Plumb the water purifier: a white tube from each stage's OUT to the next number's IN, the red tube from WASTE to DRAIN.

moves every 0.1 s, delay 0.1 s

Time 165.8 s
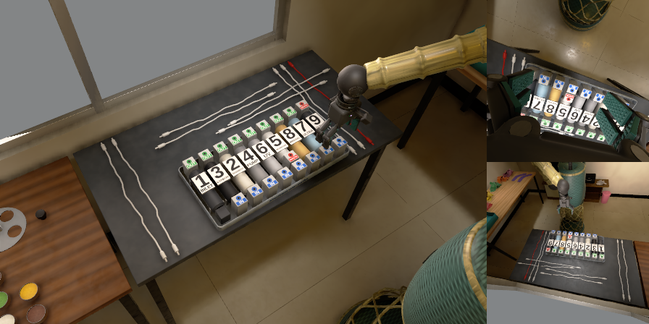C555 R576753449500600500419500441112e687653440

hold
R500498500
R500495500e500496500
R500492500e500491500
R500488499e499487500
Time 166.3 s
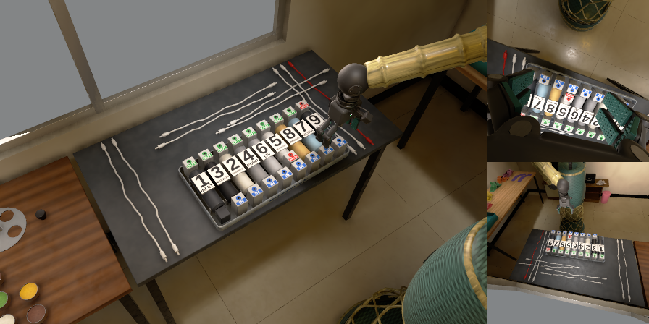C555 R576752449500600500419500441112e687652440

R500484499e500484500
R500480500e500481500
R500477500e500479500
R500474500e501478499
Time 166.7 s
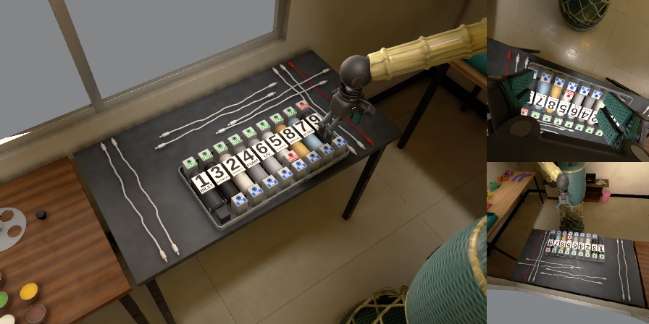C555 R576744449500600500419500441112e687645440

R499475499e501478499
R500478499e500479500
R500479500e500479500
R500479500e500479500
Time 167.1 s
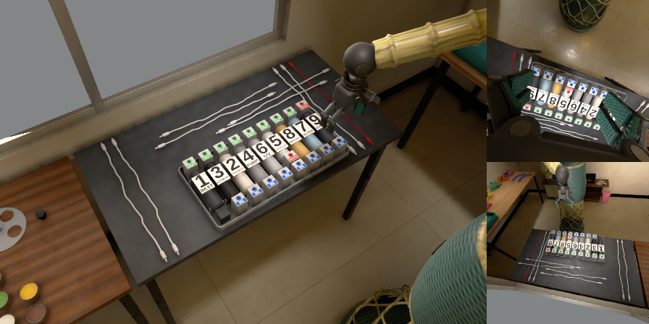C555 R576733449500600500419500441112e688636439

R500480500e499479500
R500480500e499479500
R499479500e500479500
R500480499e500480500
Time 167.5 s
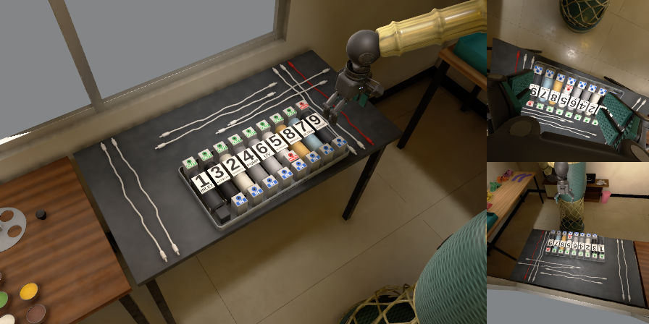C555 R576724449500600500419500441112e688626439

R500481499e500480500
R500479500e500480500
R500479500e500480500
R500480500e500480500
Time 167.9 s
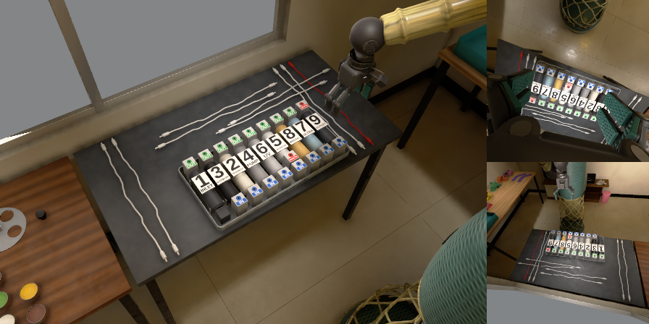C555 R576715449500600500419500441112e688617439

R500481499e499480500
R499479499e500480500
R500480500e500480500
R500479500e500480500
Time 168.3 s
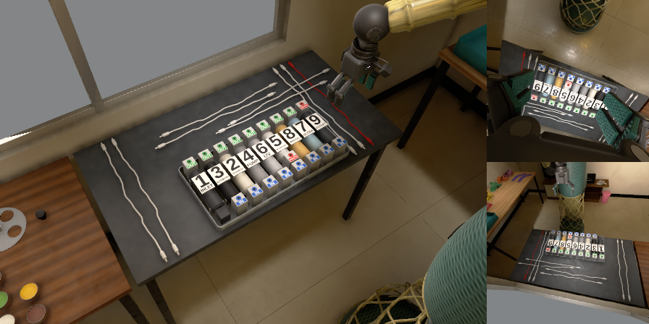C555 R576706449500600500419500441112e688609439

R500480500e500480500
R500480500e500480500
R500480499e500480500
R500480499e500480500
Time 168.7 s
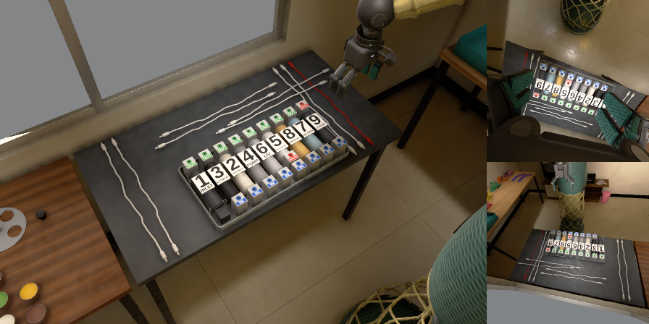C555 R576698449500600500419500441112e688600439

R500481500e499480500
R500480500e499480500
R499480500e500480501
R499480499e500480501
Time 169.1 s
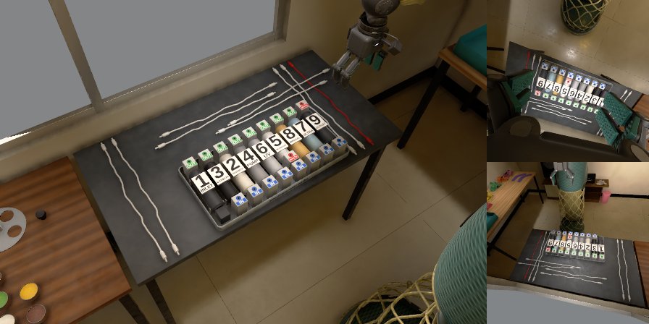C555 R576689449500600500419500441112e688591439

R500479499e500479500
R500479500e500479500
R500482500e499480501
R500487500e498482501
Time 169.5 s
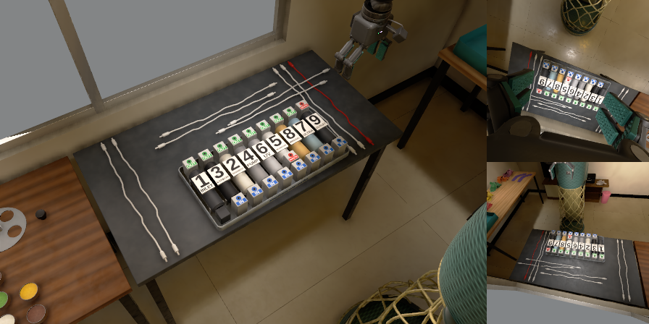C555 R576680449500600500419500441112e688582439

R500491500e499487501
R500494500
hold
R500499499
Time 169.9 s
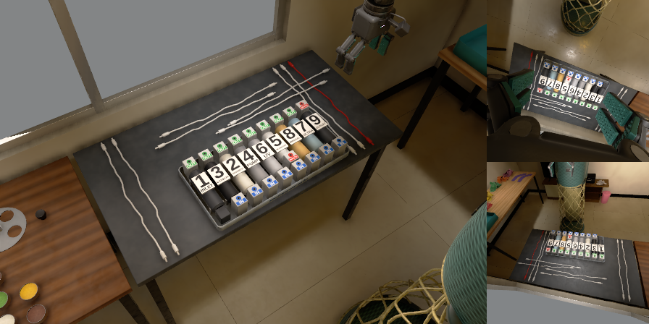C555 R576677449500600500419500441112e687576440

hold
hold
hold
B500500505
B500500513
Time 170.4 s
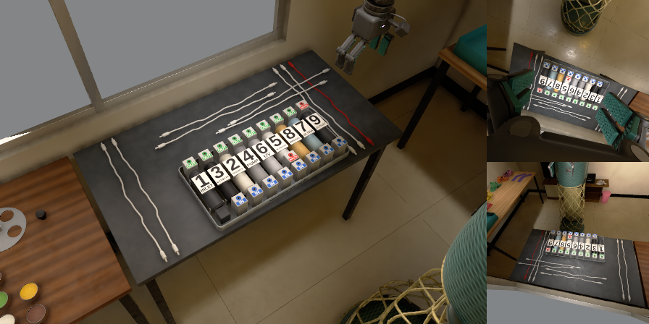C555 R576677449500600500419500441112e687576440

B500500524
R498500499 B500500534
B500500544
R498499499 B500500552
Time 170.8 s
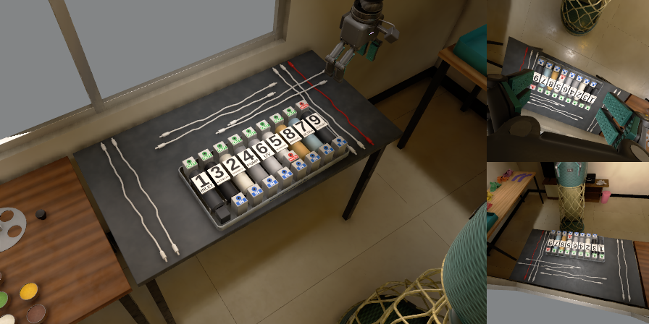C555 R566677441500600500424500435112e679577441

B500500560
R499500498 B500500566
R499500498 B500500571
B500500575
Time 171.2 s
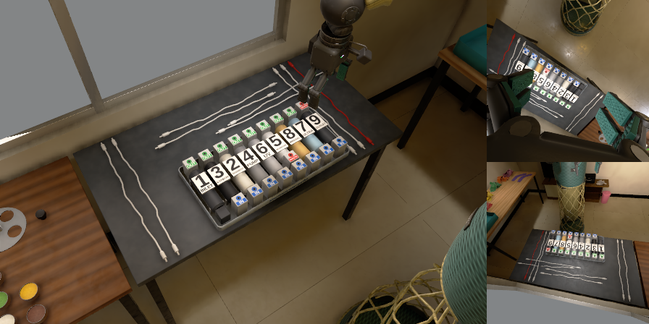C555 R545677419500600500438500422112e658576440

B500500579
B500500580
B500500579
B500500577
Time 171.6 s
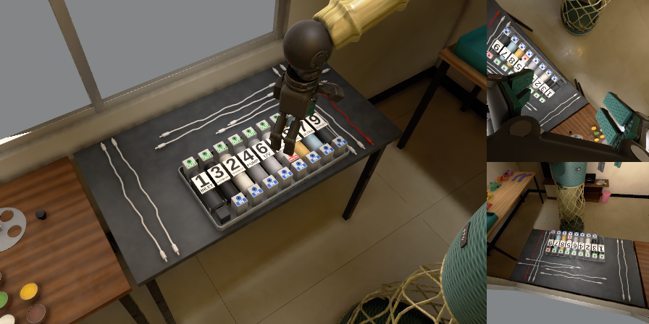C555 R525677387501600500458500409112e630576434

B500500575
B500500571
B500500565
B500500558
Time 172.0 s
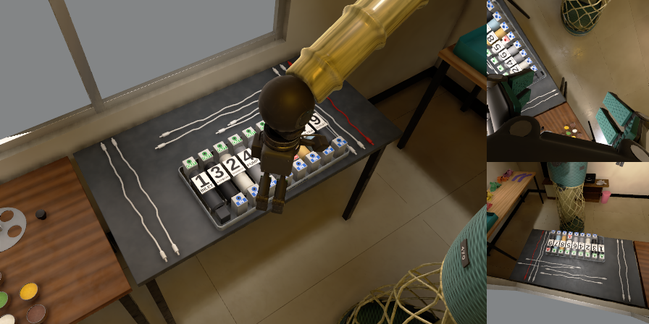C555 R515677353501600500479500402112e606576422

B500500550
B500500542
R501500501 B500500532
B500500522
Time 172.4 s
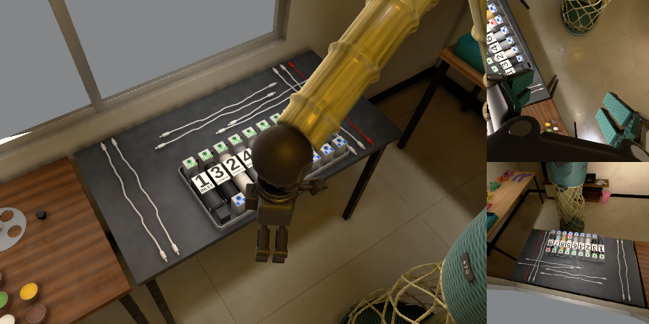C555 R512677330500600500494500400112e591576410

R500499502 B500500512
R500499502 B502500504
B510500500
B520500499
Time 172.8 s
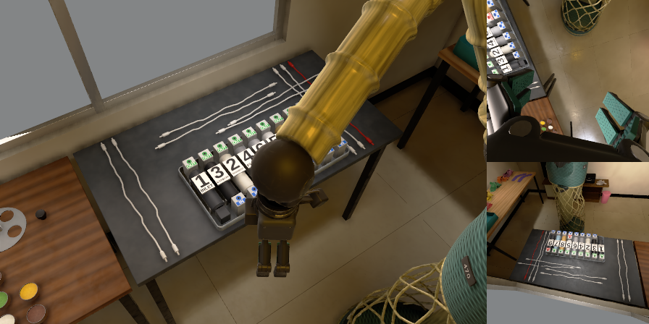C555 R511677326500600500497500400112e587576407

B530500499
B540500500
B548500500
B553500500
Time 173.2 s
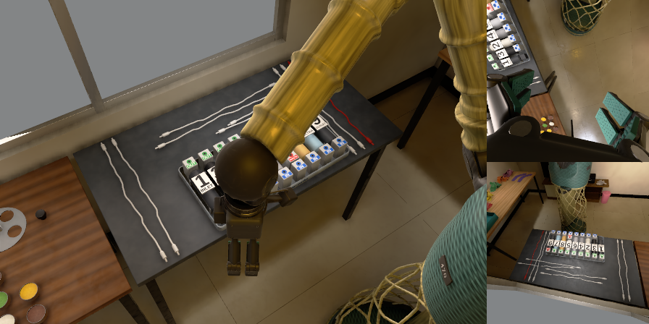C555 R496677326500600500497500400112e575576408

B557500500
B560500500
B561500500
B560500501
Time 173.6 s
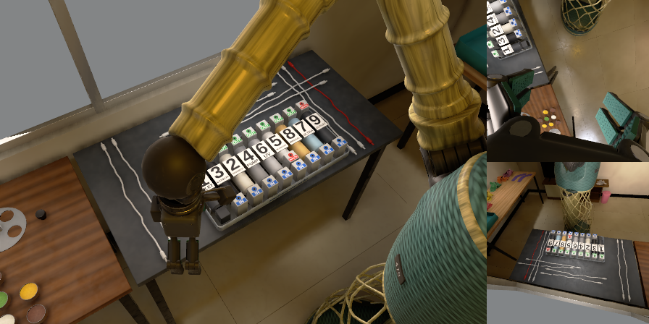C555 R471677327500600500497500400112e550576409

B556500501
B550500500
B543500500
B534500500
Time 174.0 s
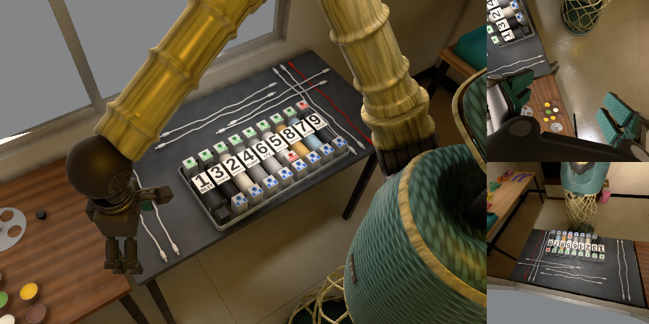C555 R447677327501600500497500400112e526576409

B524500500
B513500500
B505500498
B500500492
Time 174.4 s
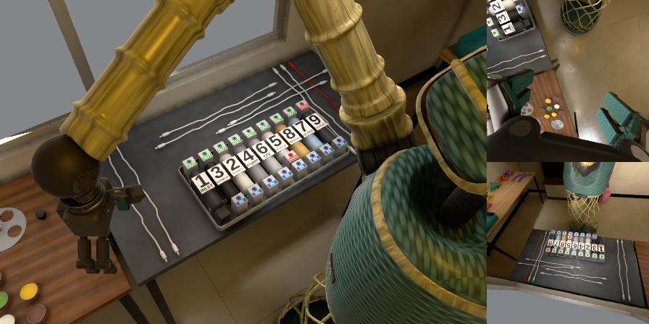C555 R438677328501600500497500400112e515576409

B499500482
B500500470
R499500502 B500500460
R500500503 B499500451
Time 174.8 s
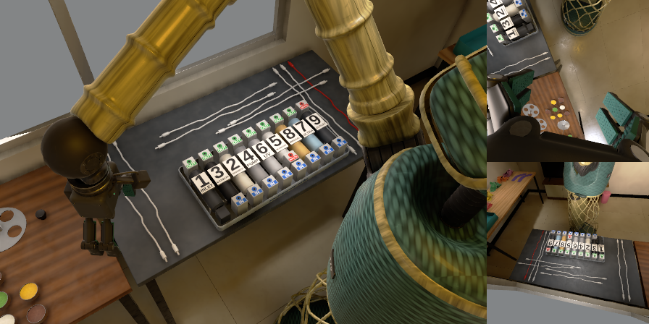C555 R439677338500600500490500400112e519576413

B499500443
B500500436
B500500430
B500500426
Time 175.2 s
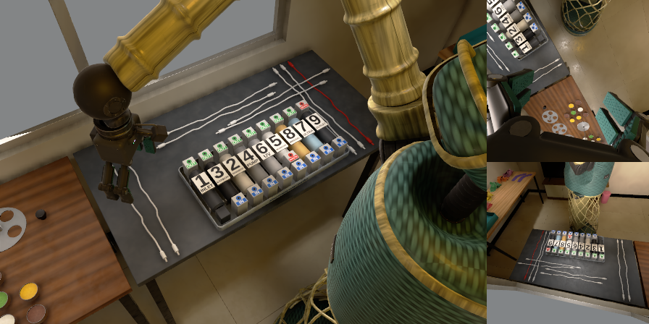C555 R445677367500600500472500404112e536576426

R500500501 B500500423
B500500421
B500500421
B500500422
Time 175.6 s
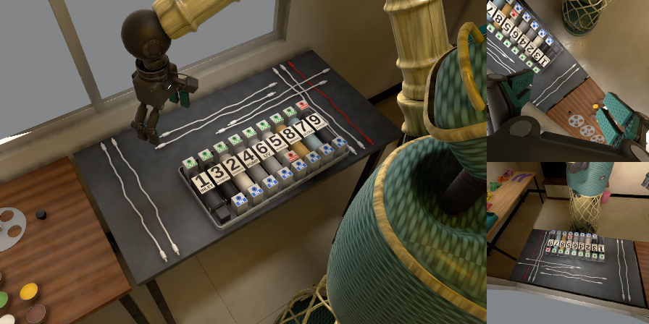C555 R459677402500600500451500413112e561576437

B500500425
B500500429
B500500434
B500500441
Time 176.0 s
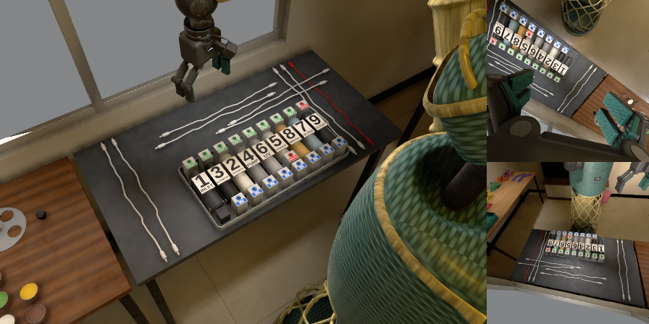C555 R480677430500600500433500426112e588576443

R499500498 B500500449
B500500458
B500500467
B500500477
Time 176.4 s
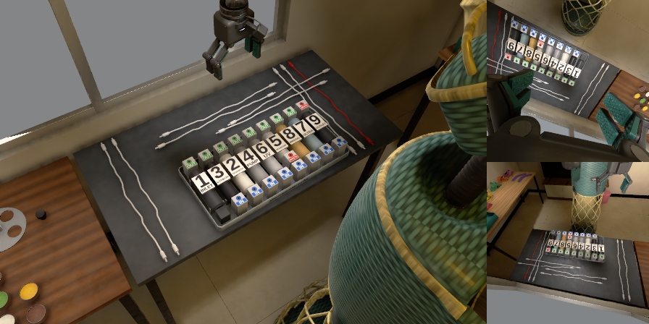C555 R497677446500600500423500437112e607576443

R499500499 B500500488
R498500499
hold
hold
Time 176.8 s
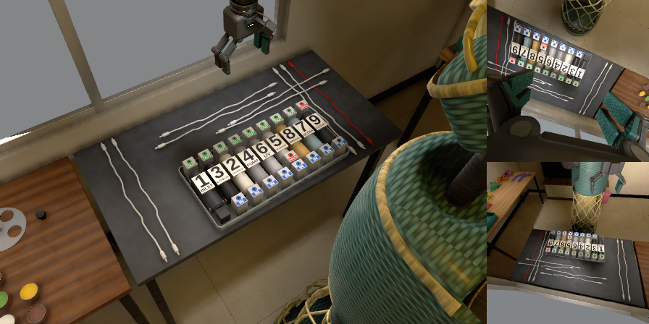C555 R500677449500600500420500439112e612576442

hold
hold
R499506503499502499500
R497513506497505498500
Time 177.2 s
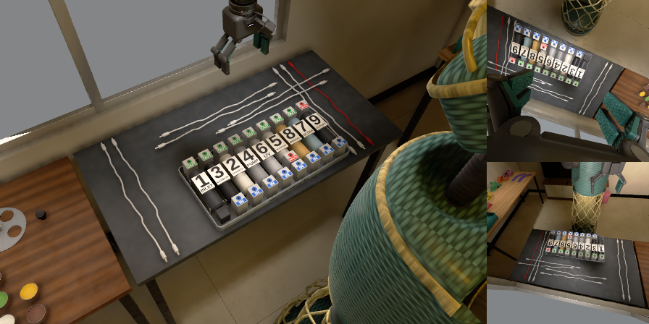C555 R500677449500600500420500440112e612576442

R494524512494509496500
R493534517492513495500
R492544523490517495500e475527527
R492549526488519494496e476535534
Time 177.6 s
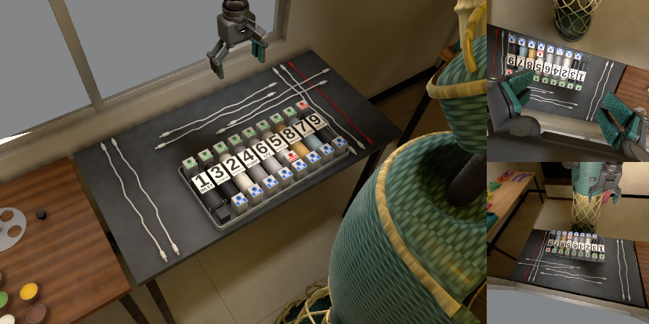C555 R498689455506599489412500453112e604581447

R492551527487520495500e478539536
R491552528487520496492e482541536
R491551527486520498500
R492551527486520499496
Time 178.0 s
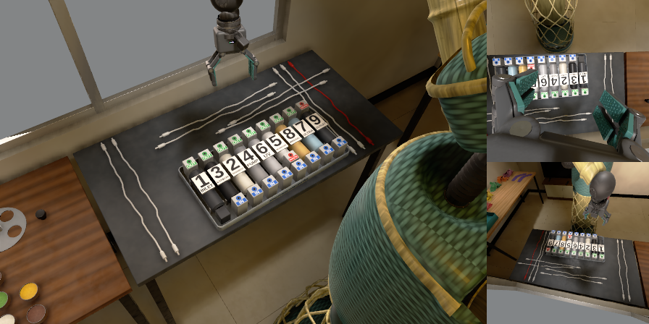C555 R494711467506594468402500482104e595598462

R493551528486520500500
R493552529487520500494e501552535
R493552528487520502500
R494551528486520503494
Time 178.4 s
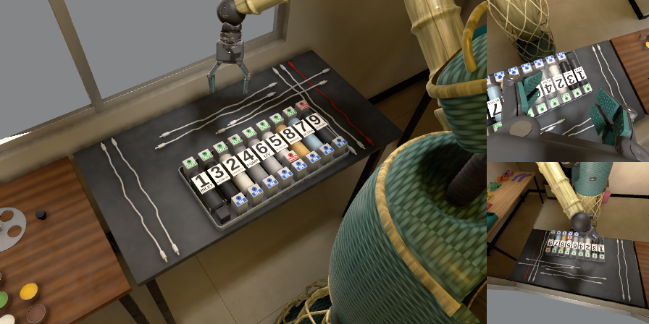C555 R491734479494585448401501512093e592619478

R495551529486520504500
R494552529487520505491
R494552529488521506500e519562526
R495552528488521508490e523565524
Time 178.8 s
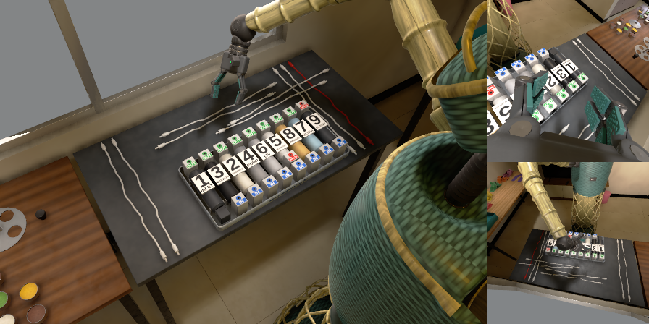C555 R489757492473572437409501541077e595644490

R496552528488521509500
R496552528489521509489
R496552528490521510500
R496552527491520511491
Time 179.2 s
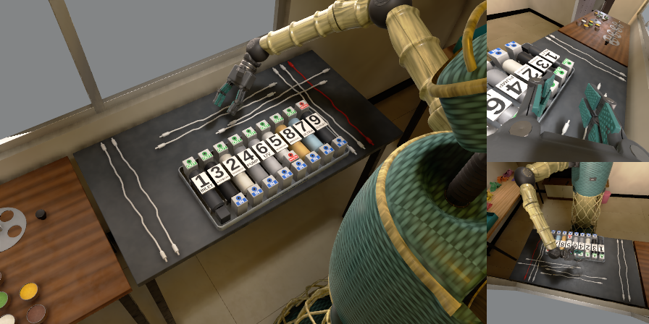C555 R487780505446556438425501566056e604672498

R497550524492518510500
R498546520494516509497
R498538514496512507500
R498530508498508505500e507537495
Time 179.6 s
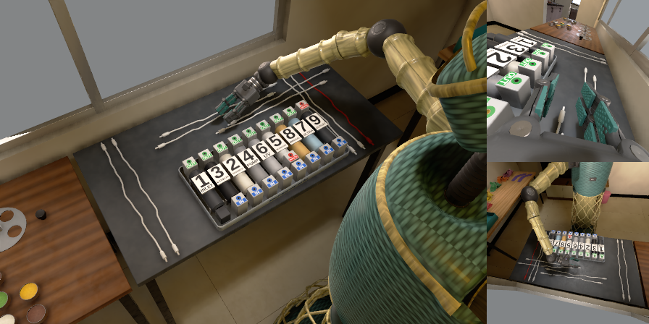C555 R486802514425541448443501582043e610700499

R498518503
R499510501
R499503500
hold
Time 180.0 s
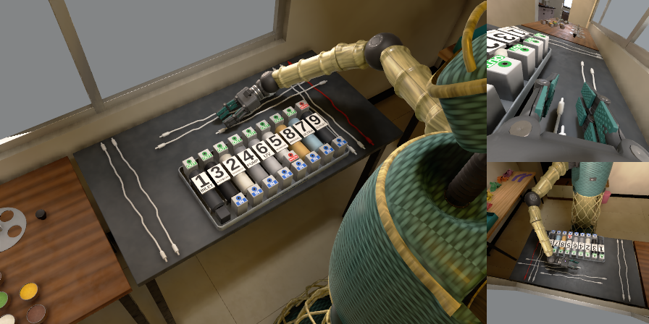C555 R486809516421538451447500585043e611710498

hold
hold
hold
R498507500500500500489
R496514500500500500479
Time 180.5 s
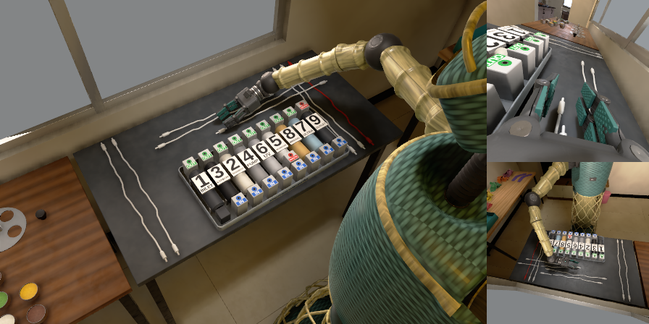C555 R486810516421538452447500585043e611711497

R495520499
R495521499500499500500
R498518499
R499512500
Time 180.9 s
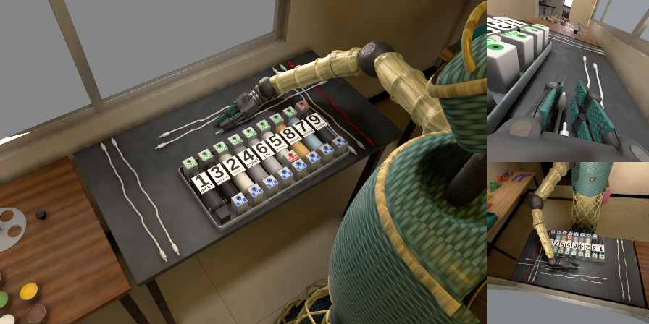C555 R484818516422538451447500585022e606717495

R500507499
R500504499
hold
R500504499500500499477
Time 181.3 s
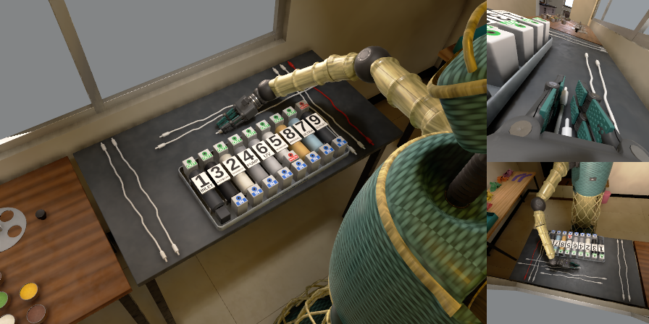C555 R484821516422538450447500585022e604720494

hold
hold
hold
R500503499
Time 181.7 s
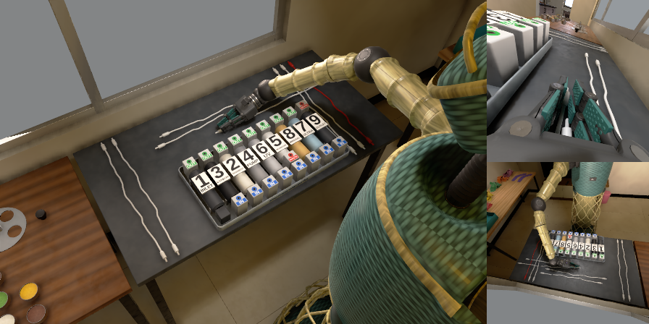C555 R484821516422538450447500585012e604720494

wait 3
R500499499
R500494499
R500483500502499498500
R502472502504498496500
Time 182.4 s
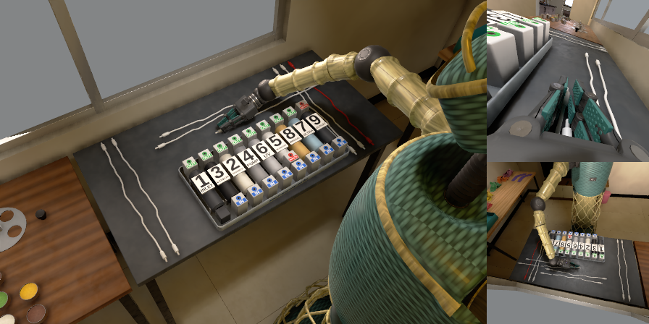C555 R484820516422538451447501585012e605719494

R504463503507496491500
R505459504510493486500e493438509
R508456507514491481500e489428505
R510456508518489477500e486427500
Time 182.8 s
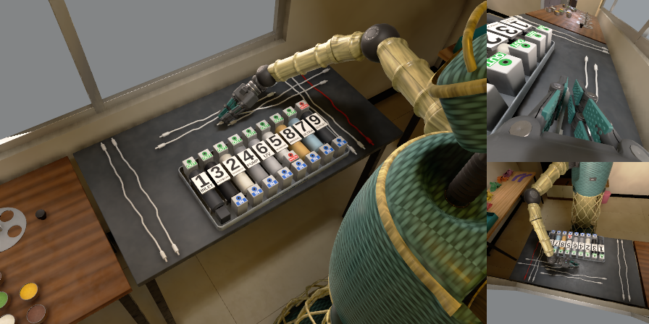C555 R486806517430552451442499582012e605699498

R511455508520488476500e482427494
R512455508522488476500e476429489
R513455509524488477500e467422480
R514457508525487477500e458421470
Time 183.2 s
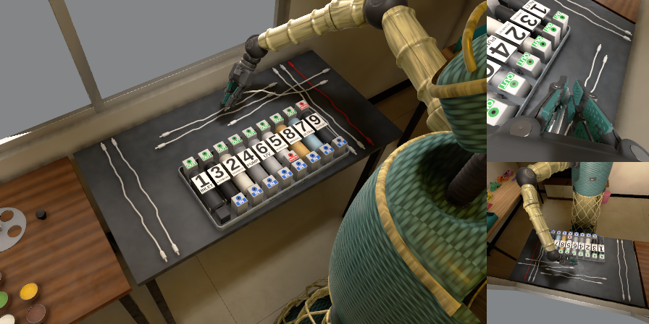C555 R491787521460583461430499571012e599669497

R519461508524487480500
R527469509521486483500
R538483507518483488500
R546497503514479491500
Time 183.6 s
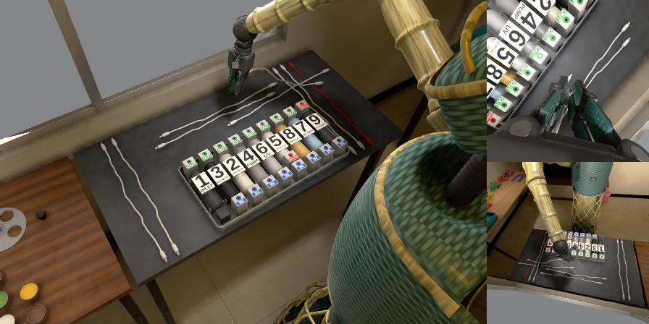C555 R500771524491599488417499556012e586639485

R547509492513477493500e502470486
R541516479515476494500e489468478
R528517471515479496500e473471471
R513514469513484497500e464479468
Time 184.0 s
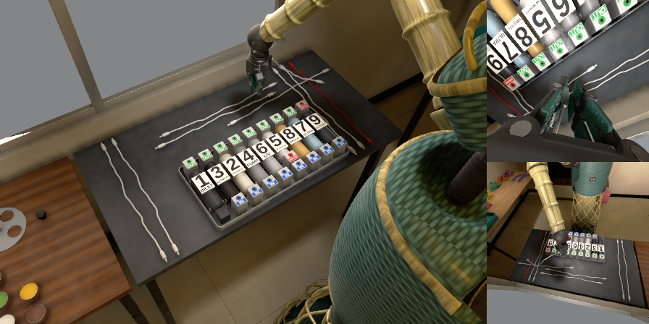C555 R519774521501600509403499526012e585624478

R506512471512487497500e457485465
R505513475511489498500e449489459
R504513481508492499500e453495462
R501511486505495500500e461502469
